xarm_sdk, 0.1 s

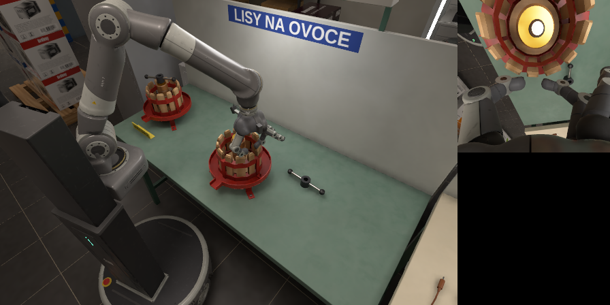R 318 -458 218, 0 -3 -100, 84 -54 2, 29, tips 0 -28 158, 30 123 158, 0 24 160, -30 123 159. Base. Camera -355 -732 926, 62 34 -70, 42 -91 -7
arm.set_servo_cartesian([317.9, -458.0, 218.0, 179.1, 1.8, 57.2])
arm.set_gripper_position(160)
arm.move_thumb(0.0, -27.6, 158.1)
arm.move_index(30.3, 123.4, 158.0)
arm.move_middle(0.0, 24.3, 159.9)
arm.move_ring(-30.3, 122.6, 158.9)
base.move(0.0, 0.0, 0.0)

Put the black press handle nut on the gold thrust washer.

arm.set_servo_cartesian([318.3, -457.1, 232.9, 179.1, 1.7, 57.2])
arm.move_thumb(0.0, -27.5, 158.1)
arm.move_index(30.3, 123.8, 157.6)
arm.move_middle(0.0, 24.7, 160.0)
arm.move_ring(-30.3, 125.6, 155.9)
